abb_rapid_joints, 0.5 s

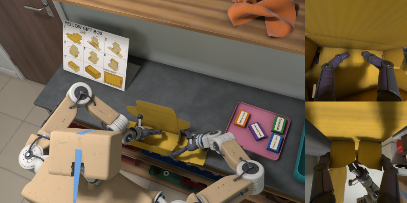R joints 82 40 -106 89 -26 29 -36, 416 -96 41, -4 81 -59, -100 -5 0, 120, tips 0 -69 147, 0 67 148. L joints 101 1 -126 108 -42 -45 -70, 447 19 26, 62 -29 -73, 5 -91 40, 34, tips 0 26 146, 0 -25 146. Torso joints 412. Base. Camera -177 -414 1397, 47 31 -83, 40 -91 -11
T_ROB_R: MoveAbsJ [82.5,40.5,-106.2,89.3,-25.8,28.8,-36.5], vmax, fine, tool0;
T_ROB_R: g_MoveTo 120.2;
T_ROB_R: Set_thumb [0.0,-69.3,147.4];
T_ROB_R: Set_index [0.0,67.5,148.3];
T_ROB_L: MoveAbsJ [100.8,0.7,-126.4,107.7,-41.9,-44.6,-70.3], vmax, fine, tool0;
T_ROB_L: g_MoveTo 33.9;
T_ROB_L: Set_thumb [0.0,25.8,146.1];
T_ROB_L: Set_index [0.0,-24.7,146.3];
Set_torso [412.0];
Set_base [0.0,0.0,0.0];

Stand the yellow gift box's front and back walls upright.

T_ROB_R: MoveAbsJ [82.1,40.0,-106.3,88.8,-25.6,28.6,-36.7], vmax, fine, tool0;
T_ROB_R: g_MoveTo 104.0;
T_ROB_R: Set_thumb [0.0,-49.6,151.7];
T_ROB_R: Set_index [0.0,36.3,150.5];
T_ROB_L: MoveAbsJ [100.7,1.3,-126.6,108.0,-41.2,-44.1,-70.8], vmax, fine, tool0;
T_ROB_L: g_MoveTo 68.6;
T_ROB_L: Set_thumb [0.0,25.8,146.4];
T_ROB_L: Set_index [0.0,-59.6,148.3];
Set_torso [411.2];
Set_base [0.0,0.1,0.0];
